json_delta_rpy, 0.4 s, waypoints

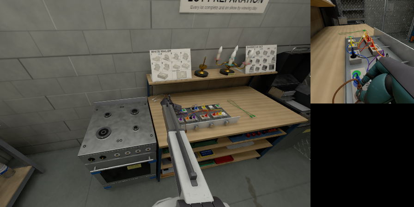R 844 -281 73, 54 -31 -78, -54 -84 -3, 0, tips 12 42 122, 16 62 122, 7 33 71, -8 29 64, -17 30 57. Base. Camera 39 151 825, 77 -18 -61, -23 -97 0

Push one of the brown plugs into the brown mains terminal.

{"arm": {"position": {"x": -0.2, "y": 0.3, "z": -3.0}, "rotation": {"roll": 0.0, "pitch": -0.2, "yaw": 0.0}, "thumb": {"thumb_x": 5.0, "thumb_y": 17.0, "thumb_z": -7.0}, "index": {"index_x": 1.8, "index_y": -13.3, "index_z": -2.9}, "middle": {"middle_x": 0.0, "middle_y": -1.0, "middle_z": -1.0}, "ring": {"ring_x": -0.6, "ring_y": 0.2, "ring_z": -1.0}, "little": {"little_x": 1.1, "little_y": 0.1, "little_z": 0.2}}}
